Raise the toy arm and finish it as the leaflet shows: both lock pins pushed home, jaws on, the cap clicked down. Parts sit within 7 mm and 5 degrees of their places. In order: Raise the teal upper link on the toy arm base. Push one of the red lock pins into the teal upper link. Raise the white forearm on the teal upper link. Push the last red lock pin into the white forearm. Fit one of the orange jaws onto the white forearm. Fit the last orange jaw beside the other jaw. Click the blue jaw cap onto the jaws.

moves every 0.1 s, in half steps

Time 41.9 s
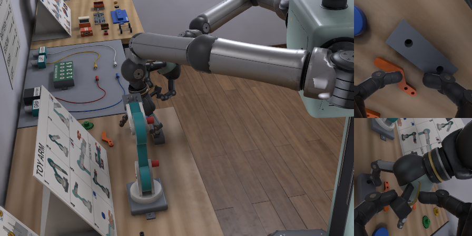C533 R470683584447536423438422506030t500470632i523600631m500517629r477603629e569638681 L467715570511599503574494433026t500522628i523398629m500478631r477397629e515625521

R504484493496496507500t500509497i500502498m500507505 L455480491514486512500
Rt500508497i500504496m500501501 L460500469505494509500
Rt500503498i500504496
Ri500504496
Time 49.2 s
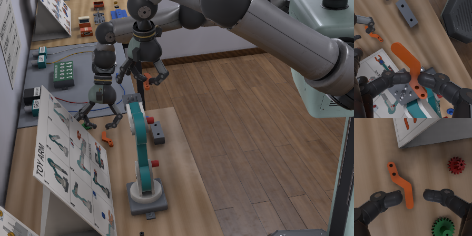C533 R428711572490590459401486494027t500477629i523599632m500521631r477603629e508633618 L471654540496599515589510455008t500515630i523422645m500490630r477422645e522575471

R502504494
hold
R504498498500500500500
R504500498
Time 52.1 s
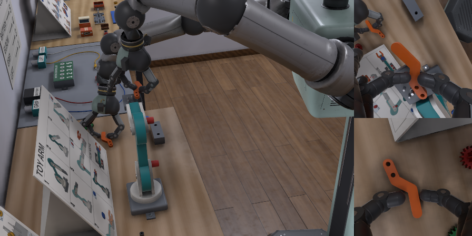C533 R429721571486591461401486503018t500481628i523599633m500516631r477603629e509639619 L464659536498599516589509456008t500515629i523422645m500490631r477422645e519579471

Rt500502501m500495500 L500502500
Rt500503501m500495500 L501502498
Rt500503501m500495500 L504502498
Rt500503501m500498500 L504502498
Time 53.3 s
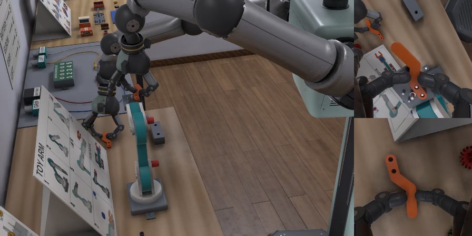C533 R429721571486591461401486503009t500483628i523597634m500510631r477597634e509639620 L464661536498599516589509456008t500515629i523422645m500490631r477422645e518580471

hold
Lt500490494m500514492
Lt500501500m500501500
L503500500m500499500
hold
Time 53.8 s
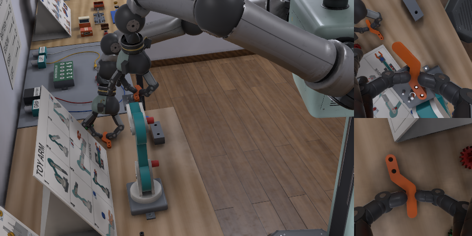C533 R429721571486591461401486503009t500483628i523596634m500510631r477597634e509639620 L464661536498599516589509456009t500516629i523422645m500489631r477422645e518580471

Lt500502500m500499500
Lm500498500
Lt500505500i500498499m500494500r500498499
Lt500503500i500487493r500487493
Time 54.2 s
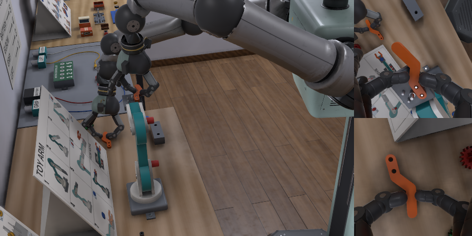C533 R429721571486591461401486503009t500483628i523596634m500510631r477597634e509639620 L464661536498599516589509456013t500518629i523422645m500487631r477422645e518580471

Lt500501500i500484491r500486492
Li500484490r500486492
Li500487491r500489492
R504502501 Li500491493r500490492
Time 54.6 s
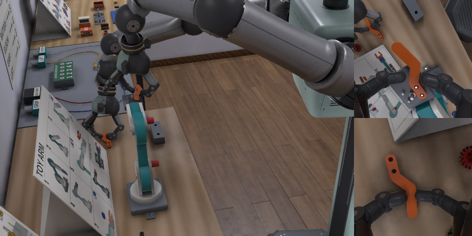C533 R429721571486591461401486503009t500483628i523596634m500510631r477597634e509639620 L464661536498599516589509456018t500519629i523404634m500483631r477406636e518580471

R504494501 Li500494495r500492494
R504482501
R504464498i500502498m500494497r500499501 Lr500498498
R505444494499502502500t500505498i500501499m500493496r500497502 Li500499499r500499499
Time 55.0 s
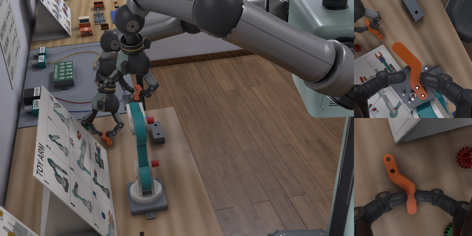C533 R429717572486591461401486503008t500483629i523596635m500509631r477597634e509637621 L464661537498599516589509456018t500519629i523398630m500483631r477399631e518580471

R508426491t500506498i500501500m500493496 L504494498
R512408486497502500500t500506497i500501500m500492495r500496503 L501488498r500497497
R515396479496504499500t500507497i500499500m500491495r500495504e498452509 L507478495502502501500
R517390473494506500500t500507496i500498501m500490494r500494504e501440514 L517468489500506503500
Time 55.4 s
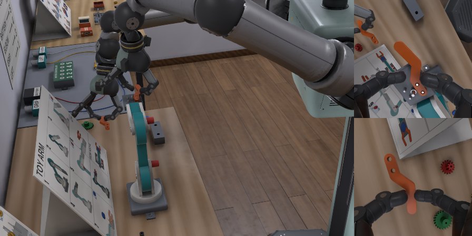C533 R430698569485590460401486506008t500484629i523595635m500509631r477593637e510629626 L464659536498599516589509455018t500519629i523398629m500483631r477399631e519579470

R520386467494506500500t500508496i500497502m500489494r500497502e504430508 L536462476500514503500r500497497e523472475
R521390465496504499500e503432497 L558462462502524501500
R522394458497502500500t500509495i500501499m500487493r500497502e501432483 L578472448500532500500
R520396449e502430473 L591482438500536500500
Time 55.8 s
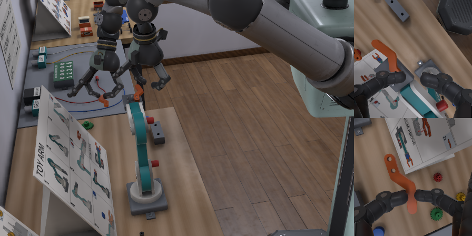C533 R434674561482589457402485510008t500484629i523588640m500509631r477589640e511614627 L475651529498599517580511441018t500519629i523397629m500483631r477400631e526573459

R528410442501498498500t500509494i500501499m500486491r500496502e502432463 L601496433500540500500
R537424434504494498500e502436454 L603504430500540497500
R544444432506490500500i500503498r500497501e502446454 L598508433498536496500
R547466435506488500500r500496502e502462463 L587508440498532496500
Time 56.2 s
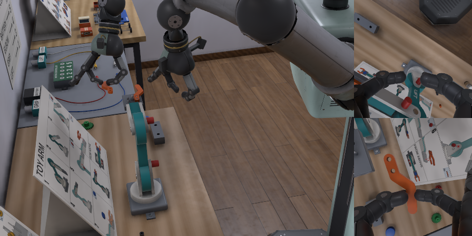C533 R441657547485590459401485505008t500484629i523585642m500509632r477584642e512600620 L497652514503599516560511421018t500519629i523397629m500483631r477400631e537572440

R542486449504490501500r500495502 L568508456497524497500
R530498468504492501500 L546506470497516497500
R517502486i500503498r500496502 L526502485498510499500
R508500496
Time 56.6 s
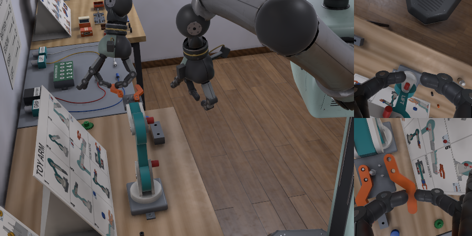C533 R447656538486591461401485499008t500484629i523586642m500509632r477579644e512597616 L508653507506599515548510413018t500519629i523397629m500483631r477400631e542573432

hold
hold
hold
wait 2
R503500503 L503498503
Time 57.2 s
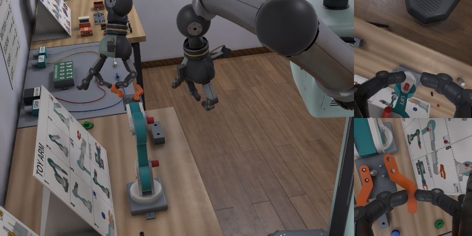C533 R448656538487591460401485499008t500484629i523587642m500509632r477578645e512597616 L508653507507599514548510413018t500519629i523397629m500483631r477400631e542573432

hold
R503498503
hold
hold
R507496504503502500500
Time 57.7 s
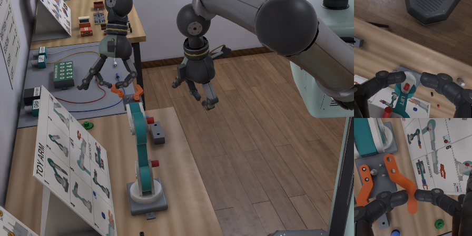C533 R448656539487591460401485499008t500484629i523587642m500509632r477578645e512598617 L508653507507599514548509413018t500519629i523397629m500483631r477400631e542573432

R513492506508504499500e506480490
R520490507513506500500e510464482
R526490506514506499500e513462482
R520500507511506499500e508474484
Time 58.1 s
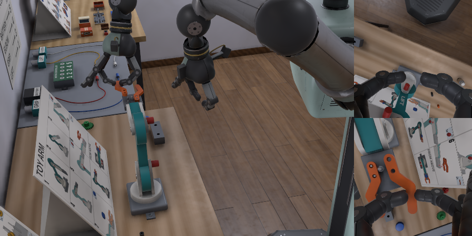C533 R450655540486593467401486502008t500484629i523587642m500509632r477578645e514591615 L508653507507599514548509413018t500519629i523397629m500483631r477400631e542573432

R512508505507504498500e503488487
R506510502
R502506501
L503500503
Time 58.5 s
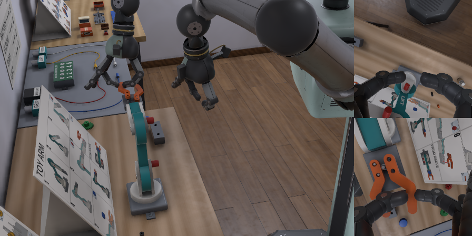C533 R452657540487595472401487503008t500484629i523587641m500509632r477578645e514590614 L508653507507599514548509413018t500519629i523397629m500483631r477400631e542573432

hold
hold
hold
R502502501504500498500
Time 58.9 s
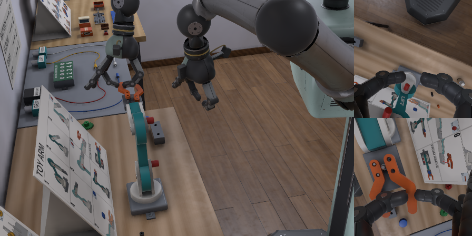C533 R452657540486595472401487503008t500484629i523587641m500509632r477578645e514590614 L508653507507599514548510413018t500519629i523397629m500483631r477400631e542573432

R503504500505498497500
R503504497504498498500
R503502500
R503502503
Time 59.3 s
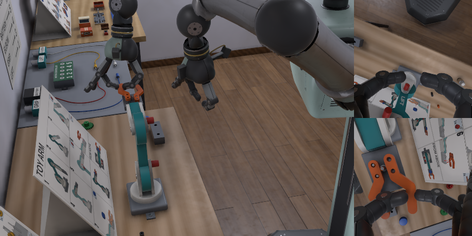C533 R452658540488596474401488502008t500484629i523587641m500509632r477578645e514589610 L508653507507599514548510413018t500519629i523397629m500483631r477400631e542573432

R502502504
R503502503
hold
R504500501
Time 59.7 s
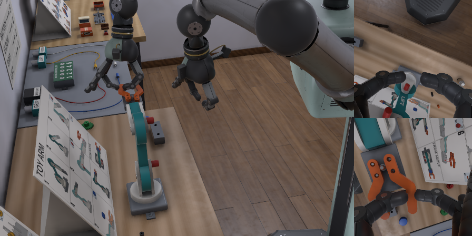C533 R452658540488596474401488502008t500484629i523587641m500509632r477578645e514590611 L508653507507599514548510413018t500519629i523397629m500483631r477400631e542573432

R503500503
R502502501
hold
R503502500
R503504503
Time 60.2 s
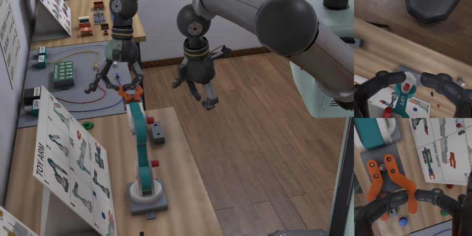C533 R452659540488596474401488502008t500484629i523587641m500509632r477578645e514590611 L508653507507599514548510413018t500519629i523397629m500483631r477400631e542573432

R503504503
R502502501
hold
hold
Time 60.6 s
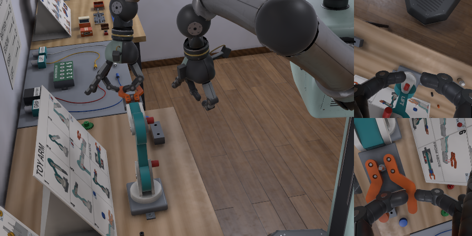C533 R452660540488596474401488502008t500484629i523587641m500510632r477578645e514591611 L508653507507599514548510413018t500519629i523397629m500483631r477400631e542573432

hold
Rt500505497i500501499m500493496
Rt500499500i500501500m500499500
Rm500501500
Ri500501499
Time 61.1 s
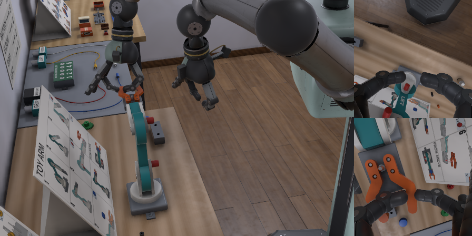C533 R452660540488596474401488502008t500484629i523586642m500509632r477578645e514591611 L508653507507599514548510413018t500519629i523397629m500483631r477400631e542573432

Rt500498500m500502500
Rt500496500i500507495m500506499r500511494
Rt500496500i500512492m500507499r500514492
Rt500498500i500512491r500514492
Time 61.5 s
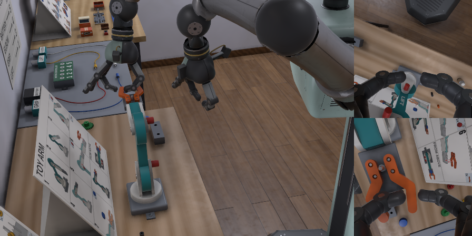C533 R452660540488596474401488502017t500481629i523594636m500515631r477588640e514591611 L508653507507599514548510413018t500519629i523397629m500483631r477400631e542573432

Ri500509493r500513491
Rt500501500i500506495m500501500r500511492
Rr500509493
hold
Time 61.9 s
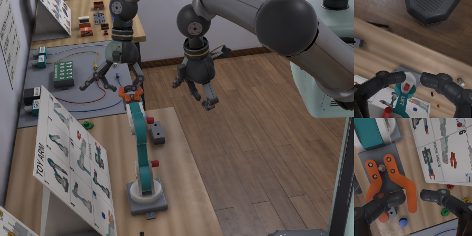C533 R452660540488596474401488502018t500481629i523602630m500517631r477601630e514591611 L508653507507599514548510413018t500519629i523397629m500483631r477400631e542573432

Ri500501499
Rr500501499
hold
R503496503t500497500m500503500
R503490503t500493500m500507500
R505482507t500490501m500510500
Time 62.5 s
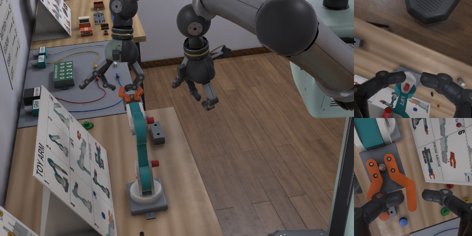C533 R452659540488596474401488502026t500478629i523603629m500521631r477602629e514590611 L508653507507599514548510413018t500519629i523397629m500483631r477400631e542573432

R504472517500500497500t500488501m500511500
R505474535498500496500t500490501m500509500e511482515
R504486558497500497500e518480538
R507512576495500496500e515498560
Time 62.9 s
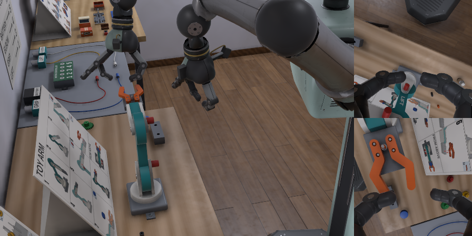C533 R453655547490596474401490502045t500468630i523603629m500531631r477602629e517587616 L508653507507599515548510413018t500519629i523397629m500483631r477400631e542573432

R509538586497502495500t500498500
R509562586498504496500t500499499
R510576576498506499500
R513584568498506499500
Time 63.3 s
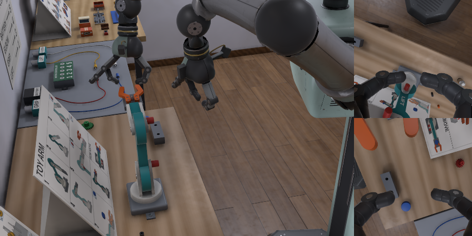C533 R455670567491596472400493506048t500466629i523603629m500532631r477602629e519594632 L508653507507599514548510413018t500519629i523397629m500483631r477400631e542573432

R516586565500506500500
R514586564499508502500
R514586564499508502500
R514588564499508502500
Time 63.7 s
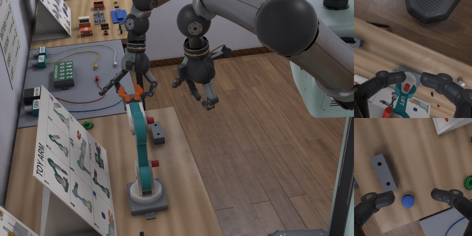C533 R458689581490595472401493511048t500466629i523603629m500532631r477602629e522605646 L508653507507599514548510413018t500519629i523397629m500483631r477400631e542573432

R514588561500510503500
R516584558500510503500e519542537
R514574551500508503500e518534531
R512556539500506503500
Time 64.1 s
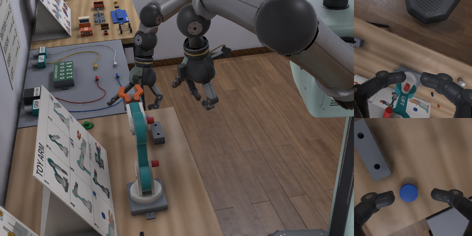C533 R460707593486595473402491518048t500466629i523603629m500532631r477602629e527615655 L508653507507599514548509413018t500519629i523397629m500483631r477400631e542573432

R509536526
R504516514500502500500
R503506505
hold
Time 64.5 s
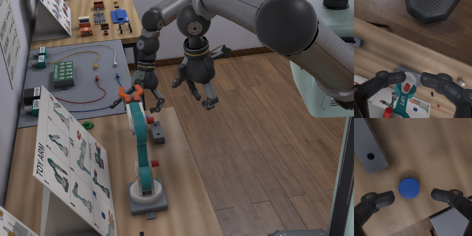C533 R461711596486595473402491519048t500466629i523603629m500532631r477602629e528618657 L508653507507599514548509413018t500519629i523397629m500483631r477400631e542573432

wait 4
R500496497
hold
hold
hold
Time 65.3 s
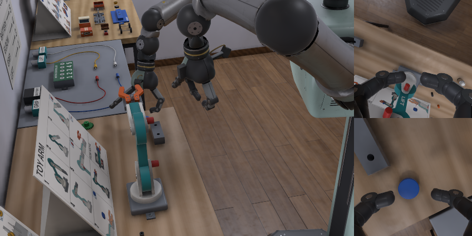C533 R461711596486595473402491519048t500466629i523603629m500532631r477602629e528617657 L508653507507599514548509413018t500519629i523397629m500483631r477400631e542573432

R504506498
R506514500
R506524500
R506532500
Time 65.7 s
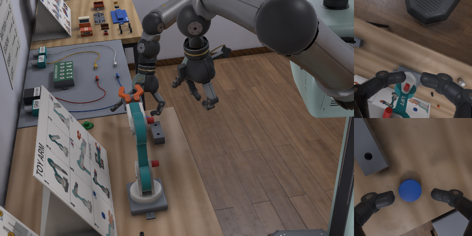C533 R461715596486595473402491519048t500466629i523603629m500532631r477602629e528619657 L508653507507599514548509413018t500519629i523397629m500483631r477400631e542573432

R505532497
R504524498
R503516500
hold
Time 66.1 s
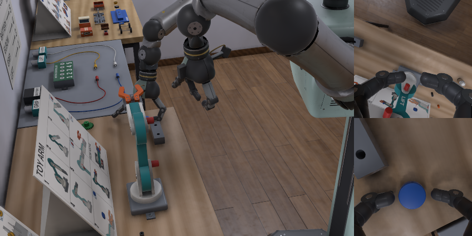C533 R462720596486595473402491519048t500466629i523603629m500532631r477602629e527622656 L508653507507599514548509413018t500519629i523397629m500483631r477400631e542573432

R501500498
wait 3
Rt500503500m500497500
Rt500506500m500494500
Rt500510500m500490500
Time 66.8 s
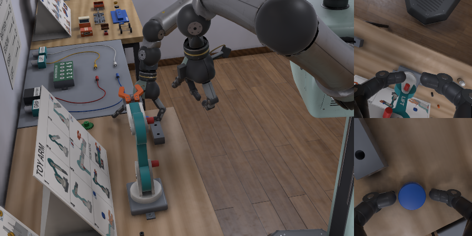C533 R462720595486595473402491519041t500469629i523603629m500528631r477602629e527622656 L508653507507599514548509413018t500519629i523397629m500483631r477400631e542573432

Rt500507500m500489500
Rt500505500m500495500
Rt500502499i500499501m500495497r500499501
R503500500t500509495i500496503m500484491r500495504
Rt500516491i500494505m500475484r500494505
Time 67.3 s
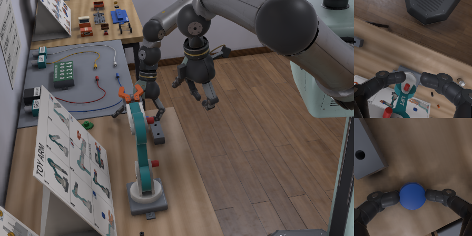C533 R462720595486595473402491519032t500473629i523601630m500523630r477601630e527622656 L508653507507599514548509413018t500519629i523397629m500483631r477400631e542573432

R503498500t500517491i500494505m500474484r500494505
R503494500t500519490i500494505m500472484r500494505
R503486500i500494505r500494505
R501476498i500493505r500493505e500484500
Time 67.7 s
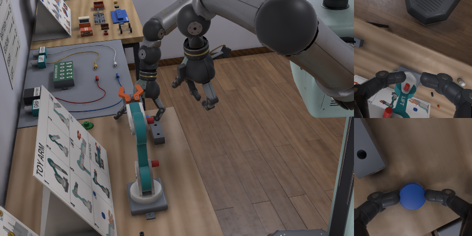C533 R462719596486595473402491519031t500474629i523594636m500523630r477594636e528622656 L508653507507599514548509413018t500519629i523397629m500483631r477400631e542573432

R500460494i500494504e498478496
R500444487500498500500e500472497
R499428476498494499500t500518490i500496502m500474485r500497502e496468492
R498416462498490499500i500496502r500496502e488462480
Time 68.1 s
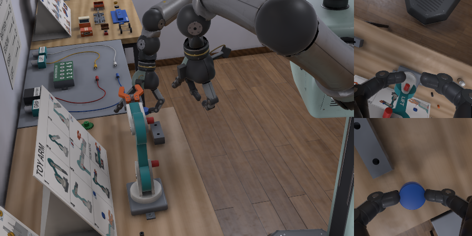C533 R462708593486595472402491517031t500474630i523588641m500522630r477588640e528616656 L508653507507599514548509413018t500519629i523397629m500483631r477400631e542574432

R496408449498488499500i500496502r500497502e483456470
R496404442498488499500i500495502m500475486r500498501e481454463
R498404441498488499500t500517491i500495502r500498501e479454456
R496402439498486499500i500495502r500499501e480452455
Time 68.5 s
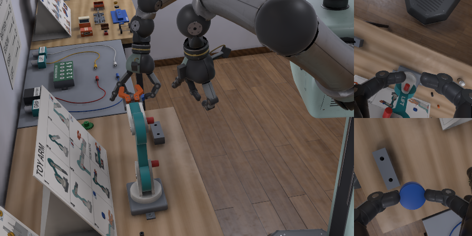C533 R460687581490595469401492508031t500474629i523581643m500523630r477585642e525606649 L508653507507599514548509413018t500519629i523397629m500483631r477400631e542573432

R497404438498486499500i500496502r500498501e481452451
R497404438500488500500r500499500
R499408436499488502500r500502499
R499412429499488502500r500499500
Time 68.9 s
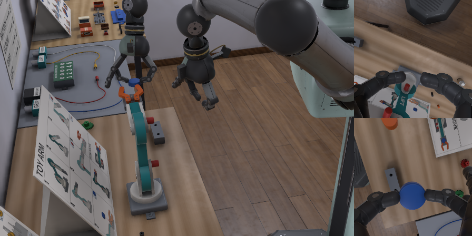C533 R459667567492594468400492499031t500474629i523578645m500523630r477584643e521595639 L508653507507599514548509413018t500519629i523397629m500483631r477400631e542573432

R503424419500488500500
R505440410502486501500m500475487r500500499e484460416
R505456410502488501500r500498501e486468418
R507472414502490501500r500497501e486480420
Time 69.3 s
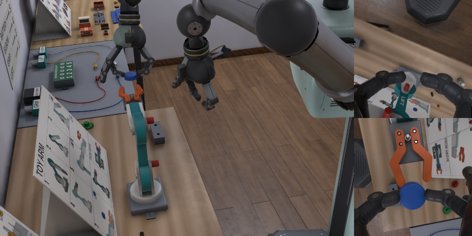C533 R459653548495595468401491489031t500474629i523577645m500522631r477583643e518587622 L508653507507599514548509413018t500519629i523397629m500483631r477400631e542573432

R507486430502492501500
R506494455502494501500
R504496477t500516491m500476487r500498501
hold
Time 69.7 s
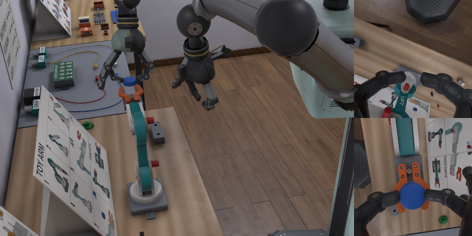C533 R460651537496595469402491484031t500474629i523577645m500522631r477579644e517585612 L508653507507599514548510413018t500519629i523397629m500483631r477400631e542573432

hold
R503498503m500477487
hold
Rm500477488
hold
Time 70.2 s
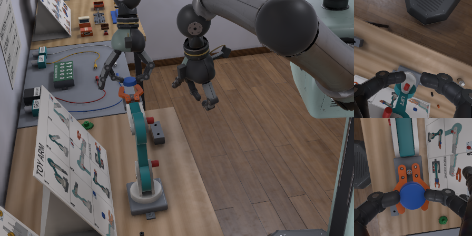C533 R460651537496595469402491484031t500474629i523577645m500523631r477578645e517585612 L508653507507599514548510413018t500519629i523397629m500483631r477400631e542574432

R503500503
hold
hold
R503498503
hold
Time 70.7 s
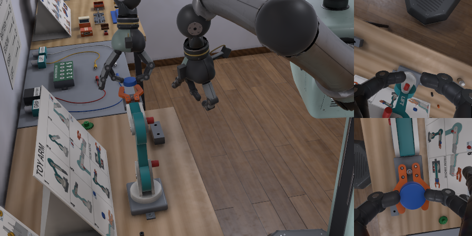C533 R460651537496595469402491484031t500474629i523577645m500523631r477578645e517585612 L508653507507599514548510413018t500519629i523397629m500483631r477400631e542574432

hold
R505500494
R506500484502500501500
R509504474
R510506466502500501500
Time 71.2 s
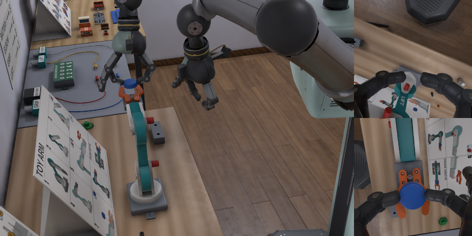C533 R461652534496595469402490484031t500474629i523577645m500523631r477578645e516585610 L508653507507599514548509413018t500519629i523397629m500483631r477400631e542574432

R509510474
R506512484502500501500
R504512495
R503510500
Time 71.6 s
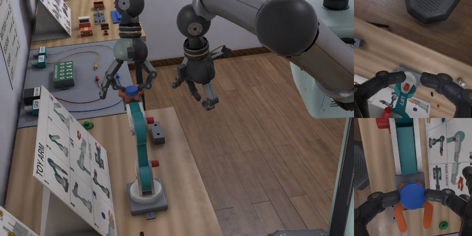C533 R462655529495595470402490484031t500474629i523577645m500523631r477578645e515587607 L508653507507599514548510413018t500519629i523397629m500483631r477400631e542574432

R503504503
hold
hold
hold
R502500501499500502500
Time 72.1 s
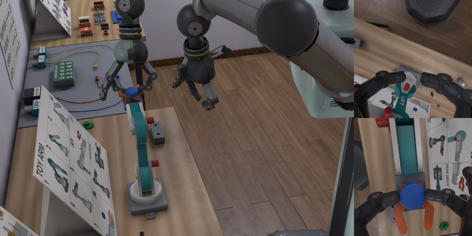C533 R462655529495595470402490484031t500474629i523577645m500523631r477578645e515587607 L508653507507599514548510413018t500519629i523397629m500483631r477400631e542574432

R502502501
R503504503497500500500
R503506503
R503510503
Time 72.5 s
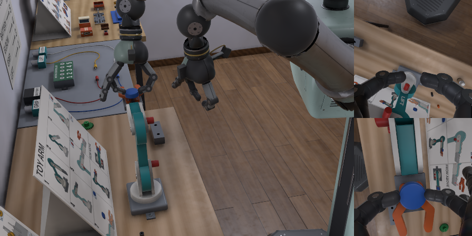C533 R462656529495595469402489484031t500474629i523577645m500523631r477578645e515588608 L508653507507599514548510413018t500519629i523397629m500483631r477400631e542574432

R502512501497500500500
R503512503494500500500
R502512507493500499500
R502514507494500498500
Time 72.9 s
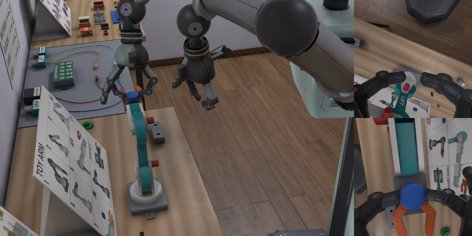C533 R461659530495594466402489485031t500474629i523577645m500523631r477578645e514591612 L508653507507599514548510413018t500519629i523397629m500483631r477400631e542574432

R502514507496500499500
R503512503
R503512500498500499500
R503510500
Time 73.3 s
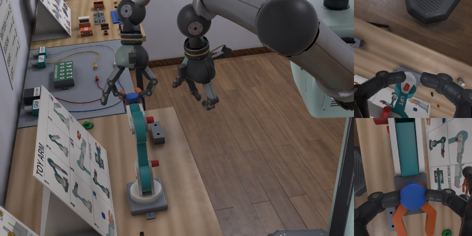C533 R461660531495593464402489485031t500474629i523577645m500523631r477578645e513593614 L508653507506599514548510413018t500519629i523397629m500483631r477400631e542574432

R503508500
R503502500m500475487
R503496497503500500500e502488486
R504490495507500501500
